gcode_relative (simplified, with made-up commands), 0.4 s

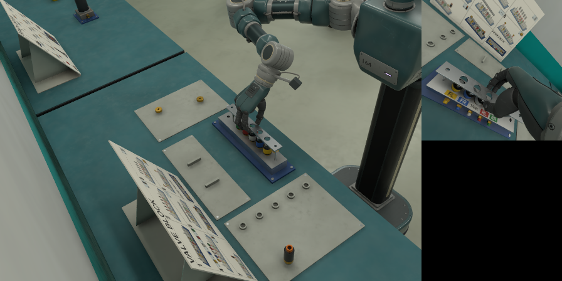R 455 -130 908, 0 -2 -100, 100 1 0, 25, tips 15 26 124, 24 66 125, 6 66 125, -10 42 56, -22 41 51. Base. Camera 957 577 1733, -31 -63 -71, -84 54 -11

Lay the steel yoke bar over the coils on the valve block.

G91 G1 X-0.7 Y0.5 Z-6.0 A0.0 B0.0 C0.0 S10.3
